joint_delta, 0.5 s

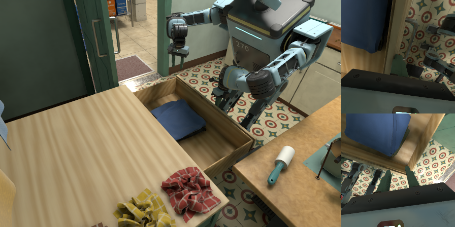R joints 89 52 -61 123 78 -103 31, 424 -234 297, 1 1 -100, 56 -83 0, 38. L joints 108 10 -122 121 54 -72 32, 313 27 127, 17 -1 -99, -99 0 -17, 0. Torso joints 389. Base. Camera 1137 684 974, -44 -59 -68, -82 56 4

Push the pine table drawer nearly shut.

R498496505492501497552500 L529513500427499539433501 T499
